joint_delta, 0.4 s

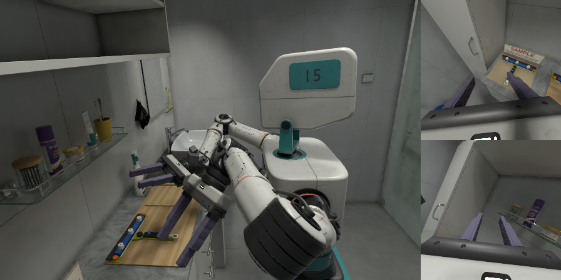R joints 108 34 -110 117 -29 -38 -68, 549 74 397, 65 75 16, 69 -66 30, 50. L joints 148 54 -108 138 93 -107 -68, 379 307 344, 55 46 -70, 64 -77 0, 95. Torso joints 383. Base. Camera 207 768 765, 13 -94 -33, -99 -12 -7

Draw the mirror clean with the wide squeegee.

R491471459501700344491500 L500500500499500500500500 B500500500
